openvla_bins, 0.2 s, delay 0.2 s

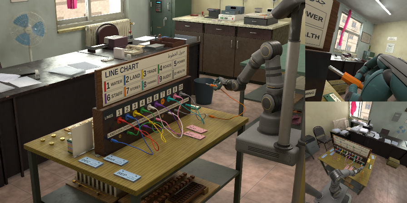R 364 -88 2495, -62 46 64, 9 -76 64, 2, tips 15 28 90, 15 49 91, 6 38 53. Base. Camera 942, -1 -95 -32

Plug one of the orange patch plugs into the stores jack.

124 137 132 109 149 135 0 128 128 128 128 128 128 128 128 128 128 128 128
